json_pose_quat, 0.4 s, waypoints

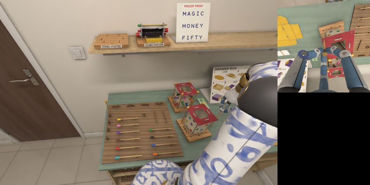R 412 -318 1059, 7 3 -100, 52 85 6, 8, tips 0 -9 145, 11 7 145, -12 7 146. Base. Head -2 43. Camera 23 148 1564, 73 -2 -68, -3 -100 0
{"arm": {"position": [0.412, -0.318, 1.059], "rotation": [0.031, 0.269, 0.962, 0.022], "gripper": 0.008, "thumb": [0.000, -0.009, 0.145], "index": [0.011, 0.007, 0.145], "middle": [-0.012, 0.007, 0.146]}, "base": [0.000, 0.000, 0.000], "head": [-0.028, 0.752]}

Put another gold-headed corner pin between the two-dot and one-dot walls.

{"arm": {"position": [0.411, -0.317, 1.004], "rotation": [0.032, 0.269, 0.962, 0.020], "gripper": 0.005, "thumb": [0.000, 0.007, 0.136], "index": [-0.012, -0.004, 0.131], "middle": [0.011, -0.006, 0.129]}}
